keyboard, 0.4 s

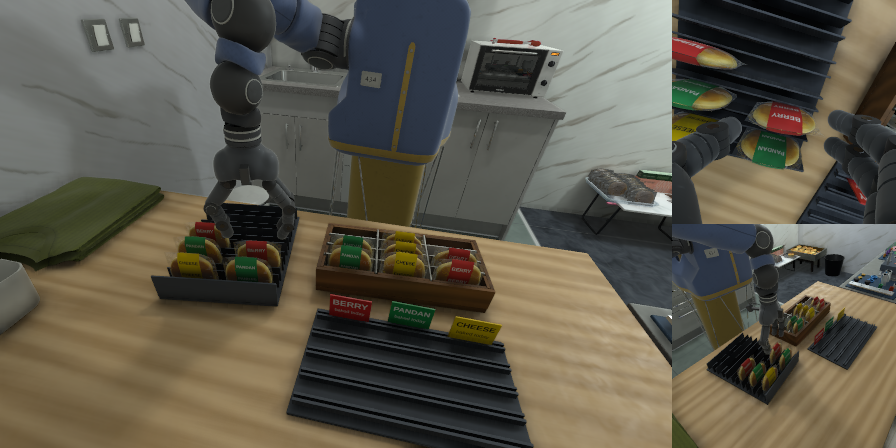R -146 372 510, 0 100 0, 99 0 16, 86, tips 0 -54 176, 15 53 178, -15 54 178. Base. Camera 503, 3 57 82, 100 -5 0

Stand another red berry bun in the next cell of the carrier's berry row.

> f18 w1
